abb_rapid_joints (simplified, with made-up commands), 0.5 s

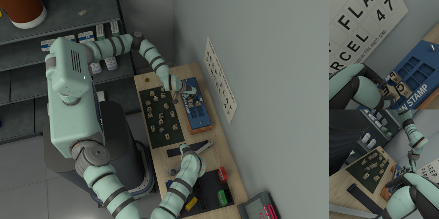R joints 57 84 -59 116 133 -62 -35, 398 -235 178, 0 0 -100, 9 100 0, 60, tips 13 -11 103, 13 88 104, 5 36 63. L joints 66 39 -69 102 62 -94 107, 521 71 106, 0 0 -100, -100 0 0, 7, tips 13 -25 104, 14 -51 106, 6 -38 52. Torso joints 280. Base. Camera 276 -570 1321, 7 45 -89, 97 -24 -4
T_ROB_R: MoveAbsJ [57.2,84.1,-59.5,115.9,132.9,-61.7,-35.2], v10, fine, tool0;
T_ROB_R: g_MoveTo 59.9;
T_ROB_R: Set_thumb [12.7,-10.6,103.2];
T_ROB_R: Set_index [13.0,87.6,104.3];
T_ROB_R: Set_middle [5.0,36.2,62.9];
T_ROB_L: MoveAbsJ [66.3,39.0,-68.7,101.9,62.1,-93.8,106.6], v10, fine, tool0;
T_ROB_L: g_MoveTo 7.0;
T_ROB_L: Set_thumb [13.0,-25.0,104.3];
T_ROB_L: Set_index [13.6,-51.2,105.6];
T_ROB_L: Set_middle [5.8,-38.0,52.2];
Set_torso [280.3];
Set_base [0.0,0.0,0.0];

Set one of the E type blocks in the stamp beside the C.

T_ROB_R: g_MoveTo 60.1;
T_ROB_R: Set_thumb [12.6,-10.3,103.3];
T_ROB_R: Set_index [13.7,89.0,104.3];
T_ROB_R: Set_middle [5.0,36.2,62.7];
T_ROB_L: MoveAbsJ [64.1,37.7,-69.8,99.7,58.3,-91.2,106.1], v50, fine, tool0;
T_ROB_L: g_MoveTo 0.0;
T_ROB_L: Set_thumb [13.7,-37.5,100.7];
T_ROB_L: Set_index [15.3,-39.3,101.6];
T_ROB_L: Set_middle [5.8,-38.0,52.1];
Set_base [0.0,-0.2,0.0];
